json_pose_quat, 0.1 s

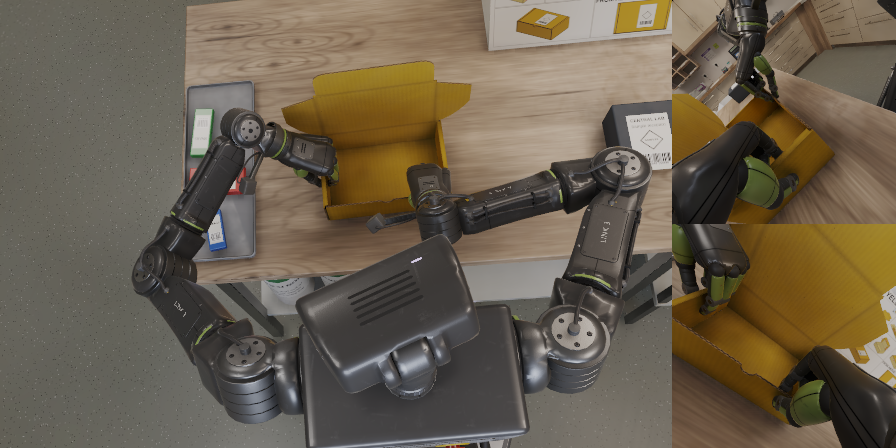R 387 -55 928, 7 0 -100, 100 1 7, 0, tips 15 40 124, 17 51 124, 7 45 62, -10 43 56, -22 42 51. L 450 121 910, -4 -14 -99, 22 96 -15, 0, tips 19 -35 123, 17 -54 123, 7 -45 62, -10 -43 56, -22 -42 51. Base. Camera -83 16 2179, 33 7 -94, -8 -99 -10
{"right": {"position": [0.387, -0.055, 0.928], "rotation": [0.025, 0.703, 0.711, 0.024], "gripper": 0.000, "thumb": [0.015, 0.040, 0.124], "index": [0.017, 0.051, 0.124], "middle": [0.007, 0.045, 0.062], "ring": [-0.010, 0.043, 0.056], "little": [-0.022, 0.042, 0.051]}, "left": {"position": [0.450, 0.121, 0.910], "rotation": [0.010, -0.113, -0.991, 0.074], "gripper": 0.000, "thumb": [0.019, -0.035, 0.123], "index": [0.017, -0.054, 0.123], "middle": [0.007, -0.045, 0.062], "ring": [-0.010, -0.043, 0.056], "little": [-0.022, -0.042, 0.051]}, "base": [0.000, 0.000, 0.000]}

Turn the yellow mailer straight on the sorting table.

{"right": {"position": [0.387, -0.056, 0.928], "rotation": [0.024, 0.702, 0.711, 0.026], "thumb": [0.020, 0.076, 0.103], "index": [0.024, 0.018, 0.103], "ring": [-0.010, 0.044, 0.055], "little": [-0.021, 0.041, 0.051]}, "left": {"position": [0.450, 0.120, 0.910], "rotation": [0.010, -0.114, -0.991, 0.073], "thumb": [0.015, -0.048, 0.119], "index": [0.019, -0.038, 0.116], "middle": [0.007, -0.045, 0.063], "ring": [-0.010, -0.043, 0.057], "little": [-0.021, -0.042, 0.051]}, "base": [0.004, 0.022, -0.040]}
